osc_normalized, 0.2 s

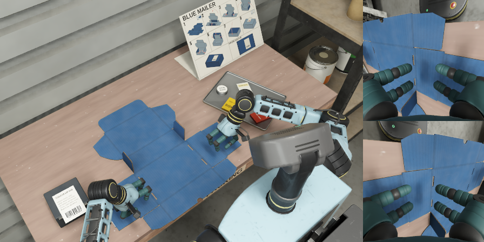R 430 -174 47, 1 49 -87, 0 87 49, 38, tips 19 -27 111, 19 27 111, -19 27 111, -19 -27 112. L 428 180 47, 1 -49 -87, 0 87 -49, 37, tips 19 27 111, 19 -26 111, -19 -26 111, -19 27 112. Base. Camera -116 428 1193, 50 -39 -78, -62 -79 0

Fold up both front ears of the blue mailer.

[-0.199, -0.007, -0.053, 0.000, 0.000, 0.000, 0.32, 0.000, 0.000, 0.000, 0.000, 0.000, 0.000, 0.000, 0.000, 0.000, 0.000, 0.000, 0.000, -0.199, 0.007, -0.053, -0.003, -0.003, 0.005, 0.33, 0.000, 0.000, 0.000, 0.000, 0.000, 0.000, 0.000, 0.000, 0.000, 0.000, 0.000, 0.000, 0.000, 0.000, 0.000]
